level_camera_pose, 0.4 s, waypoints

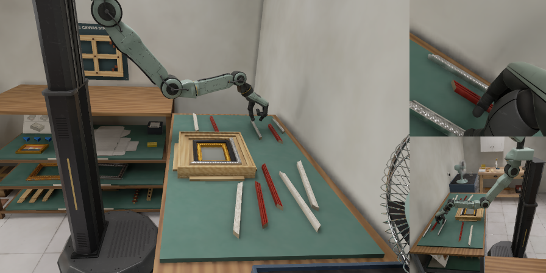R 305 528 1484, 2 100 8, 100 -3 3, 11, tips 20 35 149, 21 77 150, 8 53 89, -13 48 80. Base. Camera 614, 1 40 92, 100 -4 0
R576632621502600508600497503011t500500500i500500500m500500500r500500500 B500500500

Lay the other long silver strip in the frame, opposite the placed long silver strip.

R576644619503600508600497504011r500500499
